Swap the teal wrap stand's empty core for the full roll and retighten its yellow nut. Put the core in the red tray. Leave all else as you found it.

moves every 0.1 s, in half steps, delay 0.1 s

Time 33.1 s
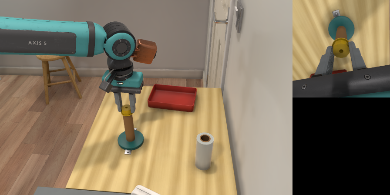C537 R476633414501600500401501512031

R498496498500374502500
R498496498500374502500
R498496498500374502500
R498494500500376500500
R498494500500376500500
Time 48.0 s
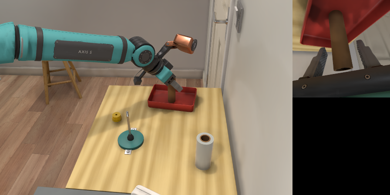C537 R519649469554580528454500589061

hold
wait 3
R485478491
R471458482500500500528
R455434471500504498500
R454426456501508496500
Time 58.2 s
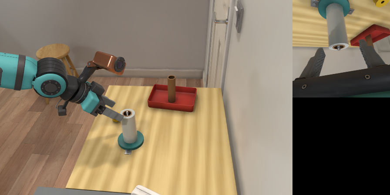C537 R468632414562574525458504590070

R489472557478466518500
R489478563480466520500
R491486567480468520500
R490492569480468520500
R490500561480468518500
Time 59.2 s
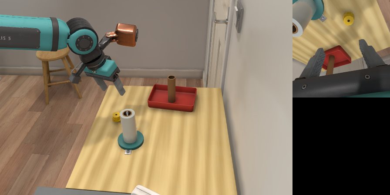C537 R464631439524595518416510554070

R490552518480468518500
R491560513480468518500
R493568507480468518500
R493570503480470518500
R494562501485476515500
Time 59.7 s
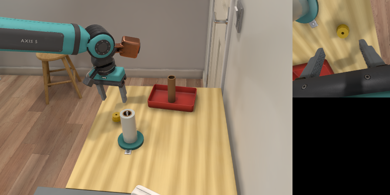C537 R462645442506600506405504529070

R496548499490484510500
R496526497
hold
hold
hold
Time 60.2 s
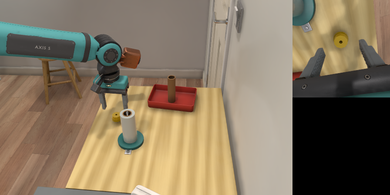C537 R462653442500600500402500520070

hold
hold
R500496498
R501496496
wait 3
R498518498500500500477
R498538498
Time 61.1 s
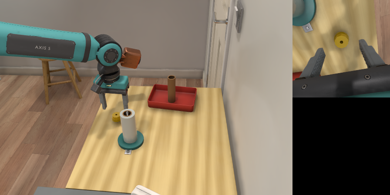C537 R462653442500600500402500520070

R498552498
R498548498
R498530500
hold
hold
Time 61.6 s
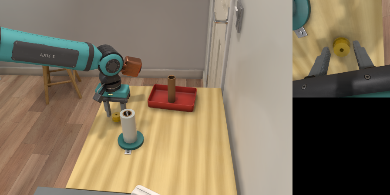C537 R462662442500600500402500520047

R498498498500498500473
hold
R498498498500500500500
hold
hold
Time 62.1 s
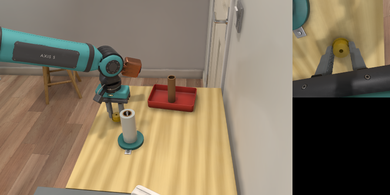C537 R462663442500600500402500520031

hold
R498478498500494500500
R499454496500488500500
R502420492500480500500
R505398487500472500500
R509388477500466500500
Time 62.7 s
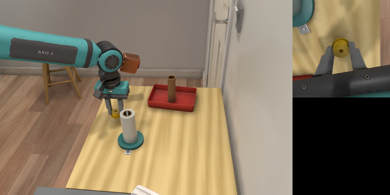C537 R462656442500600500401500514031

R515388466500462500500
R522398453500460500500
R528410440500460500500
R535426425500460500500
R539442416500460500500
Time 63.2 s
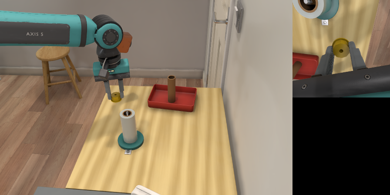C537 R466633434500600500401500484031

R542460413500464500500
R539478416500468500500
R529498438500476500500
R518512461498482500500
R507512483498490500500
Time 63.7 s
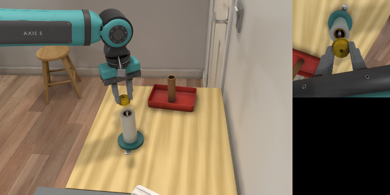C537 R475626416500600501409500459031

R501506494
hold
hold
hold
R498508500
R498516500
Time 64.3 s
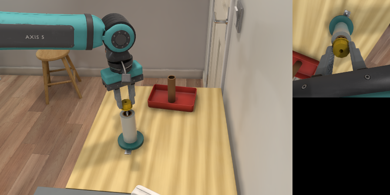C537 R476628414500600500411500455031

R498520500
R498518500
R498518500
R498516500
R498510500
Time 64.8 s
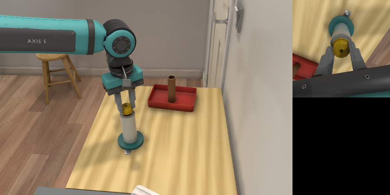C537 R476632414500600500411500455031

hold
hold
R498500500500528500500
R498500498500558500500
R498500498500592500500
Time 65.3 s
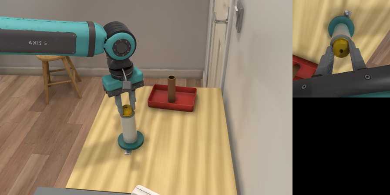C537 R476633414500600500409500458031

R498500498500612500500
R498500498500624500500
R500500498500628500500
R500500498500630500500
R498500498500630500500
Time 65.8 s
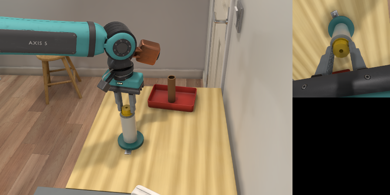C537 R476633414500600500408500539031

R498500498500630500500
R498500498500630500500
R498500498500630500500
R498500498500630500500
R498500498500630500500
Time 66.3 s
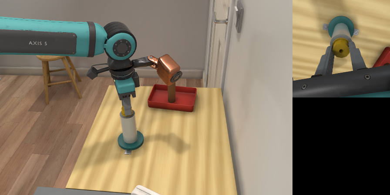C537 R476633414500600500484500599031

R498500498500630500500
R498500498500630500500
R498500498500630500500
R498500498500630500500
R498500498500630500500
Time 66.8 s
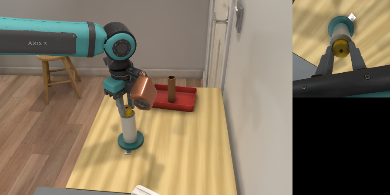C537 R476633414500600500575500566031

R498500498500630500500
R498500498500630502500
R498500498500630502500
R498500498500630502500
R498500498500630500500
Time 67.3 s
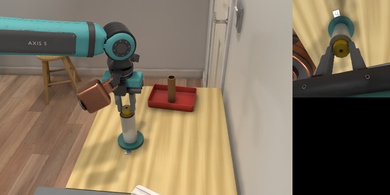C537 R476633414500600500596500472031

R498500498500622500500
R498500498500586500500
hold
hold
hold
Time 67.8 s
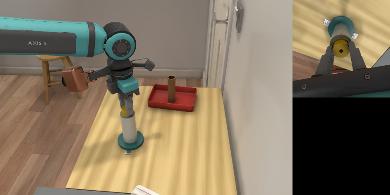C537 R476633414500600500550500413031

hold
R498498500
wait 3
R498498498500494500510
R498500498500480500509
R498500498500442500500
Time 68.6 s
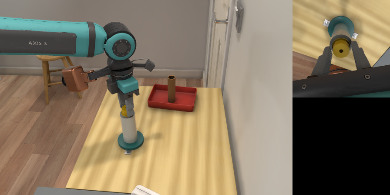C537 R476633414500600500551500414040

R498498500500404500500
R498496500500378500500
R498496500500368500500
R498498500500366500500
R498498498500366500500
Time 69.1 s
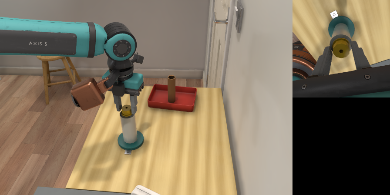C537 R476634414500600500597500476040

R498498498500366498500
R498496498500366498500
R498496500500368498500
R498496500500368498500
R498498500500366498500
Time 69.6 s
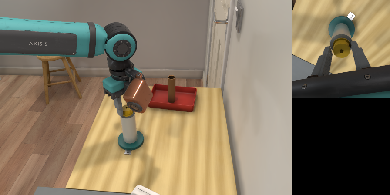C537 R476634414499600500569500572040

R498498500500366498500
R498498500500366498500
R498496500500368500500
R498496498500368500500
R498496498502366500500
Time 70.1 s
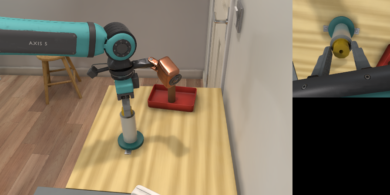C537 R476634414500600499472500596040

R500498498502366500500
R500498500502366500500
R498498500502366500500
R498496500502366500500
R498496498502368500500
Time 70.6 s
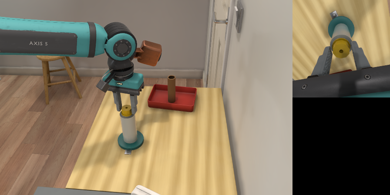C537 R476634414500600500403500524040

R498498498500368500500
R498498498500366500500
R498498500500366500500
R498496500500366500500
R498498500500372500500
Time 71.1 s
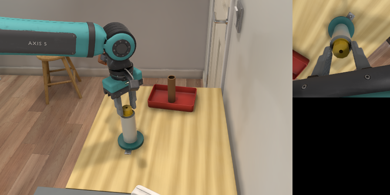C537 R476634414501600500431500428040

R498498500500402502500
R498498500500440502480
R500498500500482502500
R498496498500516500500
R498496498500560500500
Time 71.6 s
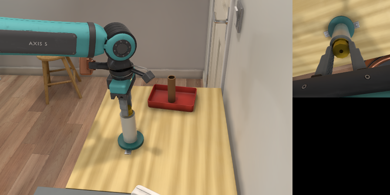C537 R476634414500600500479500402031

R498496498500596500500
R498496498500618500500
R498496498500624500500
R498496498500626500500
R498496498500626500500
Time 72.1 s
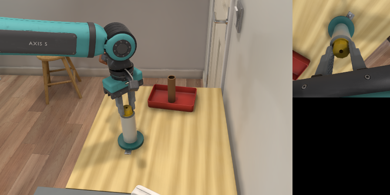C537 R476634414500600500416500445031

R498496498500626500500
R498496498500624500500
R498496498500624500500
R498496498500626500500
R498496498500626500500
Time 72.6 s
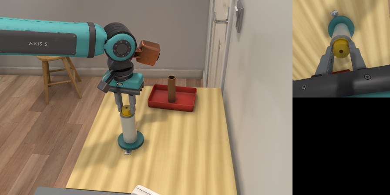C537 R476634414500600500408500539031

R498496498500626500500
R498496498500624500500
R498496498500626500500
R498496498500626500500
R498496498500626500500
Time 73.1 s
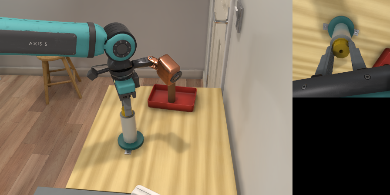C537 R476634414500600500482500598031

R498496498500624500500
R498496498500624500500
R498496498500626500500
R498496498500626500500
R498496498500626500500
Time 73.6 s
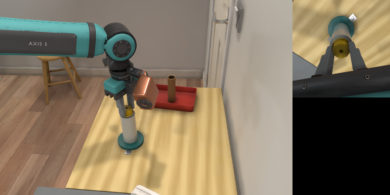C537 R476634414500600500572500570031

R498496500500624500500
R498496500500624500500
R498496498500626500500
R498496498500626500500
R498496498500626500500
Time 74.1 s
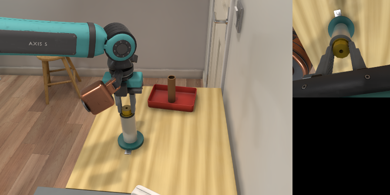C537 R476634414500600500598500479031

R498496498500624500500
R498496498500618500500
R498496498500582500500
hold
R498496498500512500500
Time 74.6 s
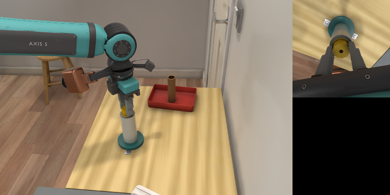C537 R476634414500600500550500414031

R498496498500502500500
hold
R498496498500498500510
R498496498500492500509
R498496500500480500500
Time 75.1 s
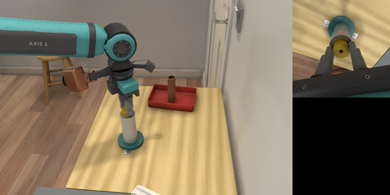C537 R476634414500600500549500413041

R498498500500442500500
R498498500500404500500
R498498500500376500500
R498498500500368500500
R500498500500366500500
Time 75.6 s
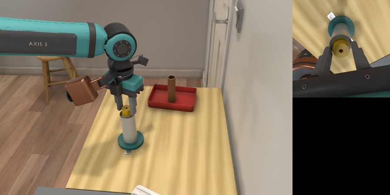C537 R476634414500600500590500456040

R500498500500366498500
R498496498500366498500
R498496498500366498500
R498496498500368498500
R498498500500368498500
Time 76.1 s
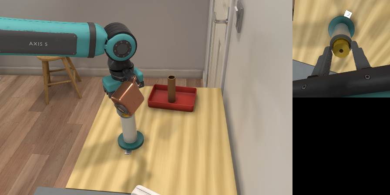C537 R476634414500600500583500556040

R498498500500366498500
R498498500500366498500
R498498500500366500500
R498498500500368500500
R498496500500366500500
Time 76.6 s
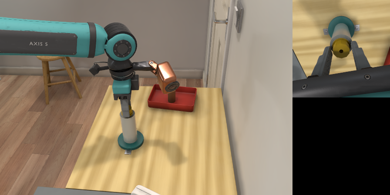C537 R476634414500600500493500600040

R498496498502366498500
R498496498502366498500
R498498498502368500500
R498498500500368500500
R498498500500366500500
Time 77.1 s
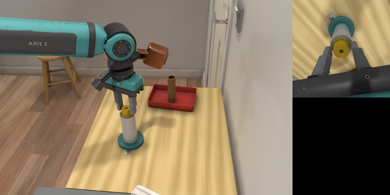C537 R476634414500600500410500544040

R498496500500366500500
R498496498502366500500
R498498498502366502500
R498498498500366502500
R498498500500368500500
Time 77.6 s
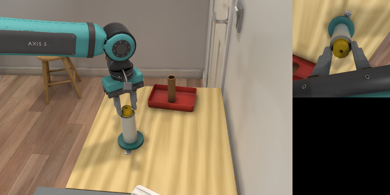C537 R476634414500600500417500444040

R498498500500374500500
R498496500500402500500
R500498500500438502481
R500498500500482502500
R498498498500516500500
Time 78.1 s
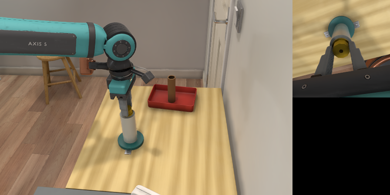C537 R476634414500600500480500402031

R498498498500560500500
R498498498500596500500
R498498498500618500500
R498498498500624500500
R498498498500626500500
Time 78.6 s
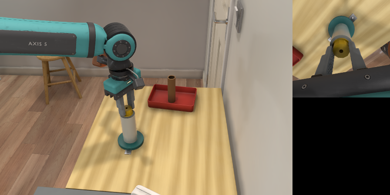C537 R476634414500600500428500430031

R498498498500626500500
R498498498500626500500
R498498498500624500500
R498498498500624500500
R498498498500626500500
